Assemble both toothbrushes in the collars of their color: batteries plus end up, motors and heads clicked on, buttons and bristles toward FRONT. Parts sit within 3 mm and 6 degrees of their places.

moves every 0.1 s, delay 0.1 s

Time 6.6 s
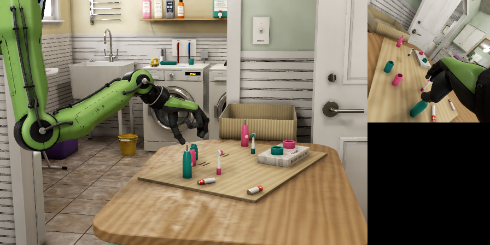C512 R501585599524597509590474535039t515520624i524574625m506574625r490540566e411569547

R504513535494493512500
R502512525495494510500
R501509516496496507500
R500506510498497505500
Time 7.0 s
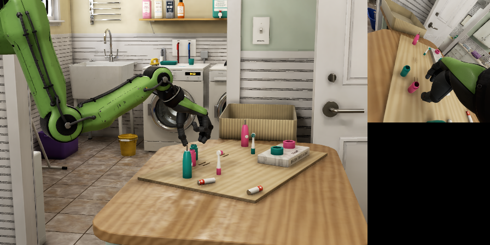C512 R503591614505600502589495545039t515520624i524574625m506574625r490540566e420567566

R500504506499498503500
hold
R499500500500500500500
hold
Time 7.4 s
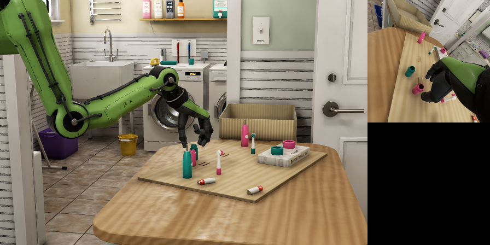C512 R503593617500600500588500548039t515520624i524574625m506574625r490540566e422566569

hold
hold
R499506501
R498512502
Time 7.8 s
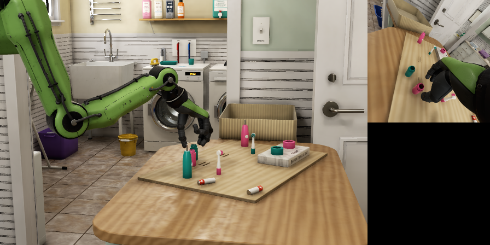C512 R503593617500600500588500548039t515520624i524574625m506574625r490540566e422566569

R497516503500499500500
R497516503
R498514503500499500500
R499510503500499500500
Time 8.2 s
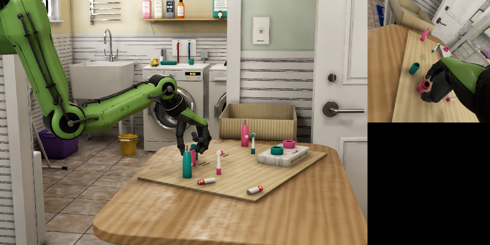C512 R502600618500600500587500549039t515520624i524574625m506574625r490540566e420566569

R499506502
hold
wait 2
Rt500505500i500495500m500495500
hold
